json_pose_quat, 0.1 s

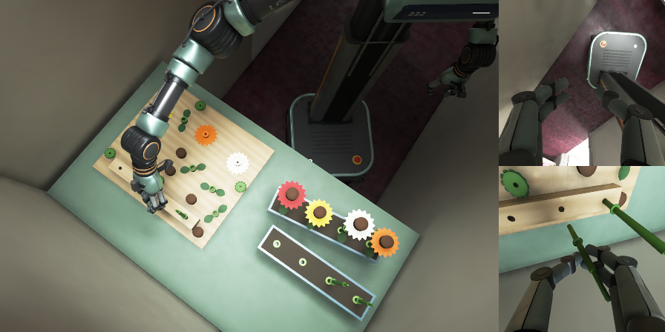R 469 -715 147, 49 -9 -87, 59 76 26, 0, tips 0 -7 146, 12 13 148, -12 5 145. L 54 253 -12, 0 3 -100, 1 -100 -3, 39, tips 0 29 145, 12 -28 147, -12 -28 147. Base. Camera 628 -448 1168, -25 1 -97, 2 100 1
{"right": {"position": [0.469, -0.715, 0.147], "rotation": [0.254, 0.342, 0.904, 0.045], "gripper": 0.000, "thumb": [0.000, -0.007, 0.146], "index": [0.012, 0.013, 0.148], "middle": [-0.012, 0.005, 0.145]}, "left": {"position": [0.054, 0.253, -0.012], "rotation": [0.014, -1.000, -0.006, -0.002], "gripper": 0.039, "thumb": [0.000, 0.029, 0.145], "index": [0.012, -0.028, 0.147], "middle": [-0.012, -0.028, 0.147]}, "base": [0.000, 0.000, 0.000]}

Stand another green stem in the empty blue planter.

{"right": {"position": [0.491, -0.706, 0.195], "rotation": [0.250, 0.290, 0.921, 0.065], "thumb": [0.000, -0.002, 0.143], "index": [0.012, 0.005, 0.145]}, "left": {"position": [0.054, 0.254, -0.012], "rotation": [0.014, -1.000, -0.006, -0.001], "gripper": 0.040, "thumb": [0.000, 0.029, 0.146]}}
